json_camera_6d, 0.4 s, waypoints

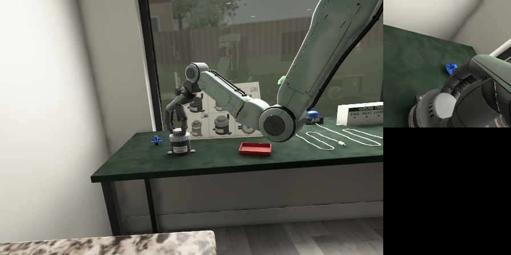R -58 11 861, 10 96 25, -72 -10 69, 45, tips 22 22 149, 30 86 150, 7 87 150, -13 49 71. Base. Camera 1104, -9 -96 -25
{"arm": {"position": [-0.058, 0.011, 0.861], "rotation": [-0.687, 0.245, -0.684, -0.720, -0.103, 0.687], "gripper": 0.045, "thumb": [0.022, 0.022, 0.149], "index": [0.030, 0.086, 0.150], "middle": [0.007, 0.087, 0.150], "ring": [-0.013, 0.049, 0.071]}, "base": [0.000, 0.000, 0.000]}

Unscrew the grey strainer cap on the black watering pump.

{"arm": {"position": [-0.057, 0.009, 0.863], "rotation": [-0.144, 0.262, -0.954, -0.985, 0.054, 0.164], "gripper": 0.030, "thumb": [0.018, 0.062, 0.137], "index": [0.028, 0.068, 0.145], "middle": [0.007, 0.069, 0.143], "ring": [-0.013, 0.050, 0.068]}, "base": [0.000, 0.000, 0.000]}
